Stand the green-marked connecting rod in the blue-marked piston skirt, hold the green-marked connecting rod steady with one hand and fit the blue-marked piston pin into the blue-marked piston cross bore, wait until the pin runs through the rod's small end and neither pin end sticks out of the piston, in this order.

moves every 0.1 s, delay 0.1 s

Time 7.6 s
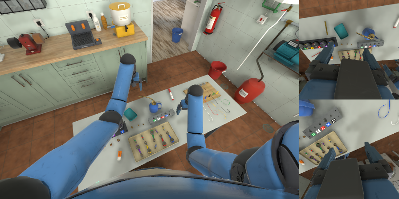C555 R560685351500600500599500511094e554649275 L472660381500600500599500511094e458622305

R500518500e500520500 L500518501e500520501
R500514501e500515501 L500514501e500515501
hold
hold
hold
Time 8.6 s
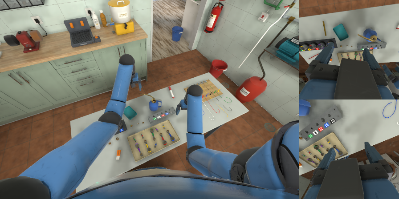C555 R557687351499600498599501511094e553650275 L468661379501600501599499514094e455625303

R465513500494501502467 L463515483505489496460
R457516497492502503500 L458516476506488496500
R454516494491502503476 L458515472506487496460
R455516491491502502500 L462512470506488497460
R456516488490503501491 L467509470506489497464
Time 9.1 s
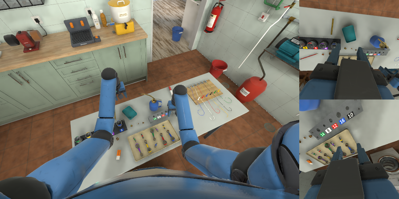C555 R538694349495599484600506508046e550648279 L450668368506599512594490534054e447638289

R457515486490503500500 L476506476504491498500
R457514483490502499500 L485503484502494499500
R458514480490503498500 L493501492
R461515477490503498500 L498500498500499500500
R468518478491502497500
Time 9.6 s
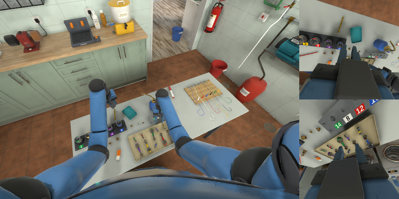C555 R512703339497593464600503501038e540646284 L440670359507598519589485544018e442645275

R476520481493502497500
R485517486495501498500
R492512492497500500500
R497506496
R500502498
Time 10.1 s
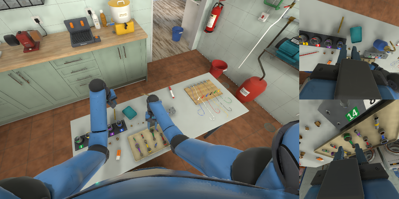C555 R504711332500590456600500499038e536645286 L440670359507598519589485544018e442645275

L500500500
hold
hold
R500503499500501499500
R500507498
R500512497500502500500
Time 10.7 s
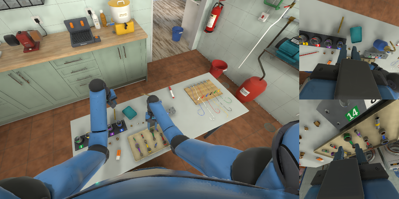C555 R504713332500590456600500498038e536645286 L440670359507598519589485544018e442645275

R499516496500503500500
R499517497
R500516498500501500500
R500512499
R500508500
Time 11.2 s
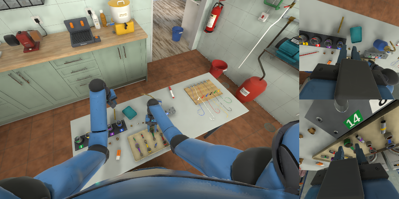C555 R504720330498590456600500495038e536644286 L440670359507598519589485544018e442645275

R500505500
R500503500
hold
hold
hold
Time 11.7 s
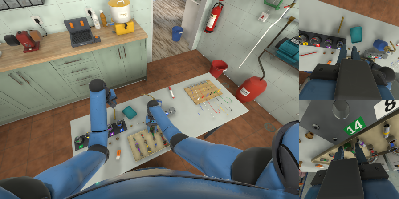C555 R504723330498590456600500495038e535644287 L440670359507598519589485544018e442645275

R500500500500500500462
hold
hold
hold
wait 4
R500495499 L507503499500502500500
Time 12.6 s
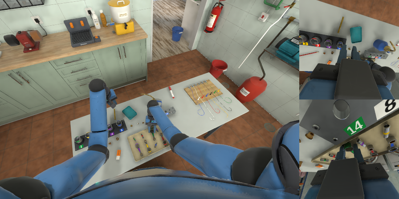C555 R504723330498590456600500495029e535644287 L440670359507598519589485544018e442645275

R501489500 L516507497499504500500
R502481501501500501500 L529512494497507500500
R504473504502500502500 L540517492496510500500
R508467509504500503500 L546520489495512501500
R513466515507500505500 L548521486494512501500
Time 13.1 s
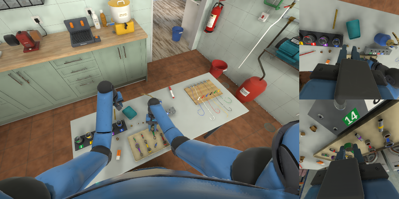C555 R505715331497591458600501495029e538646284 L452676357509599514593487535018e446646274

R519472521511500507500 L548521483494512501500
R524479524513500507500 L546521480495512501500
R527485524514499507500 L544521477495513501500
R529489523515499506500 L543521474495513501500
R531491522517499505500 L541521471495512501500
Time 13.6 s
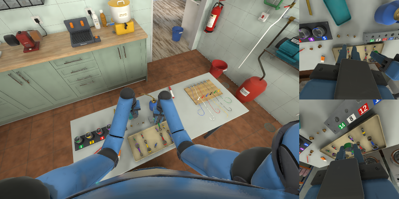C555 R515701343485596478599514497029e544649278 L477688347508600502599492513018e453647271

R532491520517499504500 L539521469495512501500
R532491516516499502500 L537521467495513502500
R529491513514499501500 L535522465495513502500
R521494509511500500500 L532522462494513502500
R513496506507500500500 L529521461495513503500
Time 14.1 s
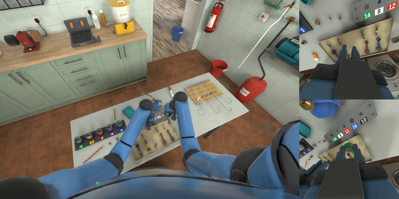C555 R532696353479598506598521505029e550651270 L499700330503600491599496489018e459648265

R506498503 L525522463496512503500
R502499500 L521523466496511502500
L514519475497508502500
L507513484498505501500
L503507493
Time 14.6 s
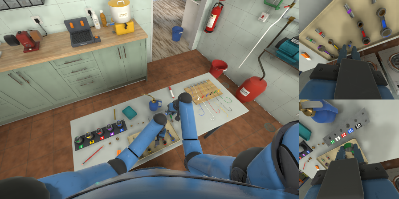C555 R536695354479597513598521506029e551652268 L511712311494598483595500469018e463649260

L501502498
hold
hold
hold
L499504500500501500500
L499510499500502500500
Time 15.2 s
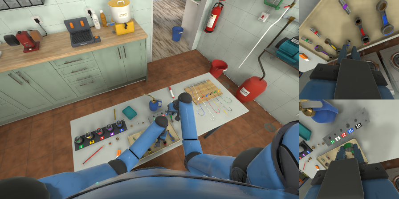C555 R536696354479597512598521506029e551652268 L512713309494598483594500467018e464649259

L499516499499502500500
L499519499499502500500
L499517499500502500500
L500513499
L500508500
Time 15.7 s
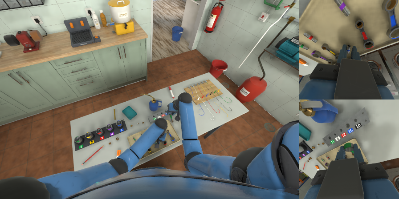C555 R536696354479597512598521506029e551652268 L512722309493598482593500463018e465648260

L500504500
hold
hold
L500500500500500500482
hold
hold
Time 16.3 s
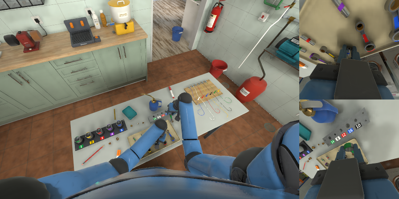C555 R536696354479597512598521506029e551652268 L512724309493598482593500463018e465648261

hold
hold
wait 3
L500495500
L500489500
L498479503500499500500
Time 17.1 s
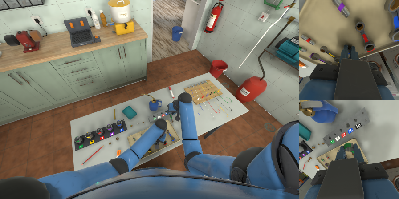C555 R536696354479597512598521506029e551652268 L512723309493598482593500463011e464648260

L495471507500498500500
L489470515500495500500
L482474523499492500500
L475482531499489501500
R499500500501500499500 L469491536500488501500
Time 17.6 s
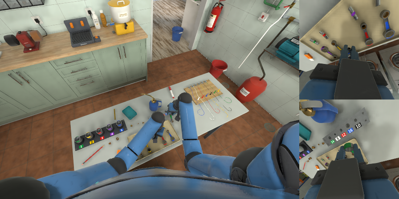C555 R536695354479597512598521506029e551652268 L507710316495598482596499470011e462648262

R493501501502500498500 L465496537500487500500
R485502501504501496500 L463497536500486500500
R473502501509501494500 L460498533501487501500
R461502501512501492500 L458498531501487501500
R452500499513501493500 L456497528501487500500
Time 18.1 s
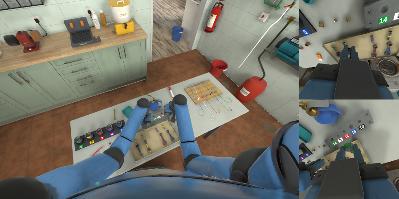C555 R529697355485597520599514506029e549652265 L488707335499598480600500495011e458646272

R448497497514500495500 L455496526500487500500
R447495496515500498500 L454497523500488501500
R447495496515501500500 L453497522500488501500
R448494496516500502500 L452497518500487500500
R450494496518498504500 L452496516501488500500
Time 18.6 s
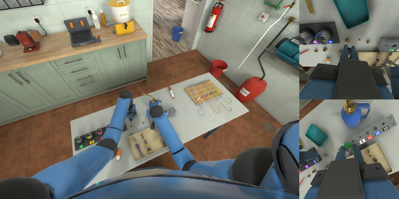C555 R502695353494589545600504507029e547653259 L463705349504598480598500519011e450642281

R453494496518496505500 L453496512501489501500
R454494495517495506500 L456496510500489501500
R453496494516495508500 L467497507500492500500
R451497492515494509500 L480499504500495500500
R448497491514492511500 L491499502
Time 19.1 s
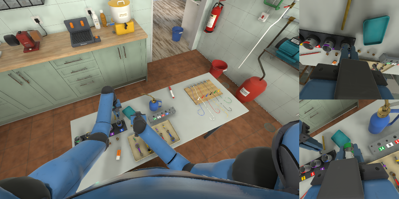C555 R472692350480566572598512516029e544653256 L438704356508598482592499540011e440639287

R447498490512491513500
R449497488509491513500
R455497487507491512500
R467497490505492509500 L500500499
R480498493503495506500
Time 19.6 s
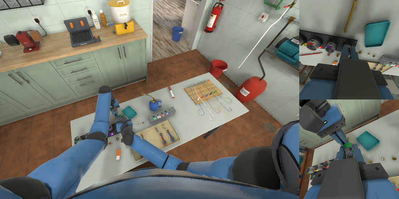C555 R447691345458546578590527533029e539652258 L436704356508598482591500541011e440639287

R491499497501497503500
hold
hold
hold
hold
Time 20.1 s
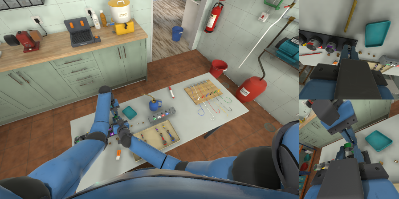C555 R441691343451542576587531539029e538652258 L436704356508598482591500541011e440639287

hold
R500502500501501500507
R500504501
R500507501500500501500
R500510501
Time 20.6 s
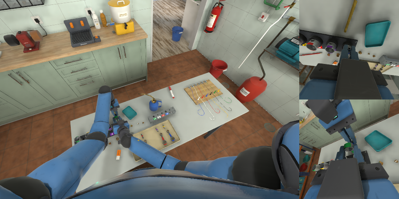C555 R442692343452541577587530539029e538652258 L437704356508598482591500541011e440639287

R500511500
R500510500
R500510500
R500510500
R501511499
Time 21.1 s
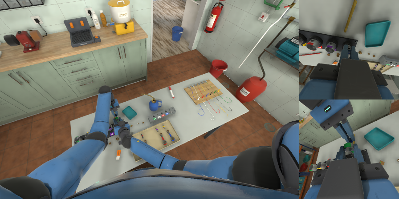C555 R441697344451541577587531539029e536652259 L436704356508598482591500541011e440639287

R502514499
R502515500498500499507
R502514501498501498500
hold
hold
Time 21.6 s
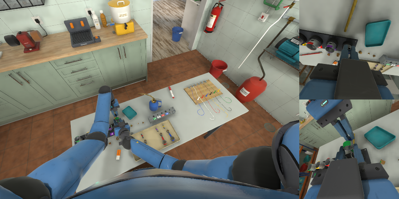C555 R441700344451540578587531539029e535651260 L436704356508598482591500541011e439639288

hold
R500501501499500500507
R500500500500500500507
hold
hold
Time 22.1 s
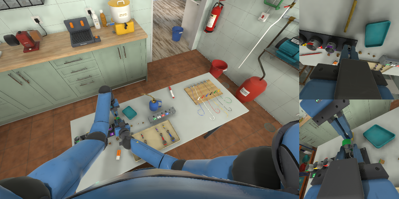C555 R441702343451541577587531538027e535651260 L436704356508598482591500541011e440639287

R500499500500500500507
R500499500500500500507
R500500500500500500507
R500500500500500500507
R500499500500500500507
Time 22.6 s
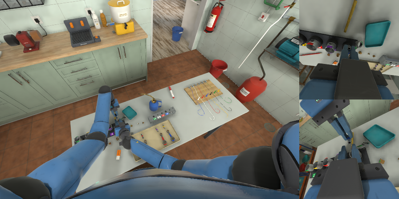C555 R441702343452541577587531538018e535651260 L437704356508598482591500541011e440639287

R500499499500500500507
R501500499500500500507
R500500500500500500507
R500500500500500500507
R500500500500500500507
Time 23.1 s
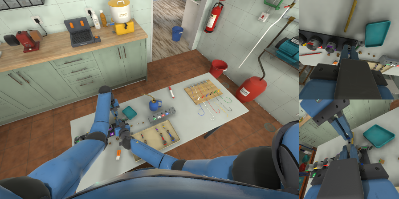C555 R441702343452541577587531538010e535651260 L436704356508598482591500541011e440639287

R500500500500500500507
R500499500500500500507
R500499500500500500507
R501499500500500500520 L499500500
R501496503500500499500 L494500499500499500500
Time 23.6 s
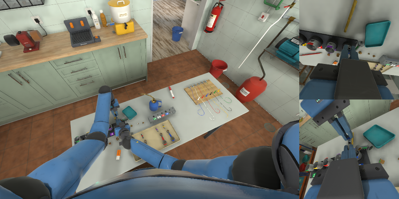C555 R441702343452541577587531538004e535651260 L436704356508598482591500541011e440639287

R503493507500501496500 L487499498500497500500
R505490512499503492500 L477499497500494500500
R506491515497504489500 L469500496500492500500
R507495517496504486500 L463500494500491501500
R508499517495503484500 L461500493500491501500
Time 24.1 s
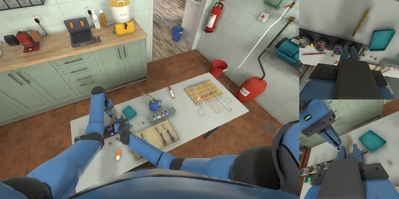C555 R444698350463551578593517533026e532650263 L423704354510598483586500551011e434639286

R507502514493501484500 L464500492500491500500
R506504510492499485500 L470499492500492500500
R505504507491497485500 L479499494500495500500
R504504505490496486500 L488500496500497501500
R502503502489495487500 L495500498
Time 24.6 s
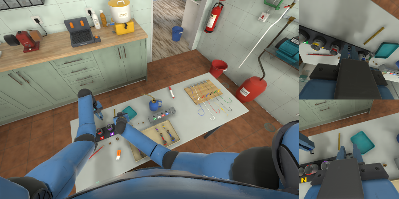C555 R447699356477569569594497534026e526648268 L409704351512598485579500561011e429639285

R501503500489493489500
R500503498489491490500
R499503496488491491500
R497502496488490492500
R496502495489488493500
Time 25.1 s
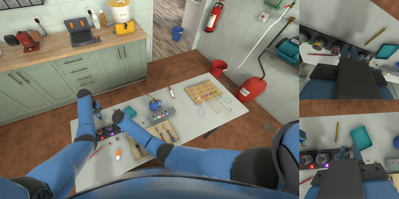C555 R447701355483585549586488550026e520644275 L408704350511598485579500562011e428639284

R495502493489488494500
R495501492489488495500
R495499493490488497500
R495498493491489498500
R496498495494492499500
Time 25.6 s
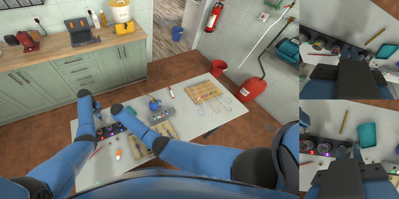C555 R444702351483595526569493572026e514638283 L408704350511598485579500562011e428639284

R498499497497495499500
hold
R500500499499499500500
hold
hold
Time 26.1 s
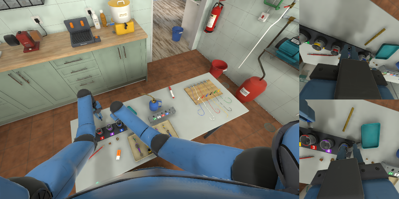C555 R443702350482596522565495575026e513637284 L408704350511598485579500562011e428639284

hold
R501501500
R501504499
R501508499
R500511499
R500511499
R500510499
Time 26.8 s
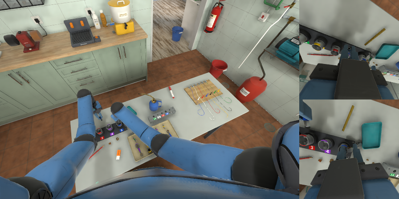C555 R444706350482596522565495575026e513637284 L408704350511598485579500562011e428639284

R501508499
R500506500
R500505500
R500502500
hold
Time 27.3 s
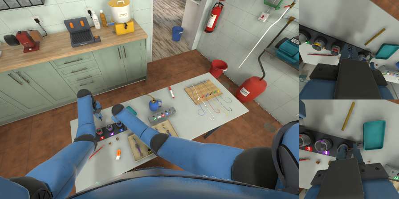C555 R444710350482596522565495575026e513637285 L408704350511598485579500562011e428639284

R500500500
hold
hold
hold
R500499500500500500496
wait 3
R500500499500500500496
hold
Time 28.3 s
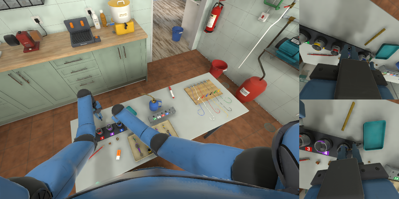C555 R444710350482596522565495575022e513637285 L408704350511598485579500562011e428639284

R501500499500500500496
hold
R500500500500500500496
hold
hold
hold
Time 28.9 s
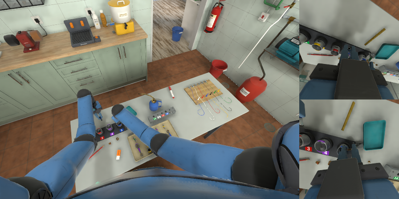C555 R444710349482596522565495575018e513637285 L408704350511598485579500562011e428639284

R500498500
R500495499
R500490499
R501484498
R505479496500499500500
R511478495500498501500
